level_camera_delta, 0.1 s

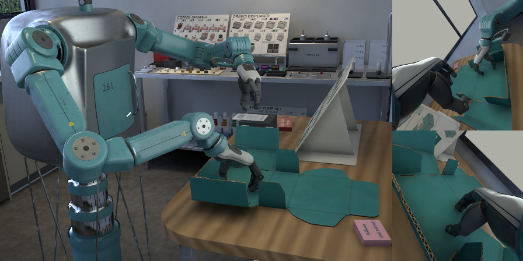R 92 521 1104, 1 99 12, 100 -2 9, 49, tips 15 15 124, 21 79 125, 4 79 125. L 143 355 1286, 1 96 -27, -33 26 91, 39, tips 15 -10 116, 15 -84 116, 6 -44 74. Base. Camera 539, -1 31 95, 100 5 0

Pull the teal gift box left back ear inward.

R495514500501500503499t499501500i500500500m500500502 L501501499500500500510t502509506i502490507m499499520 B500500500
